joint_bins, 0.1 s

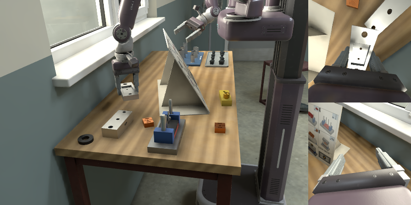R joints 51 35 44 117 -84 -65 143, 349 -223 201, 68 59 -44, 73 -62 30, 94. L joints 18 63 0 95 0 21 -79, 473 325 93, 1 0 -100, 86 50 1, 58. Torso joints 840. Base. Camera 103 1225 471, 26 -87 -41, -96 -26 -6

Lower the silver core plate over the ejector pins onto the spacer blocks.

128 128 128 128 128 128 128 255 132 124 128 130 124 129 151 129 128 128 128 128
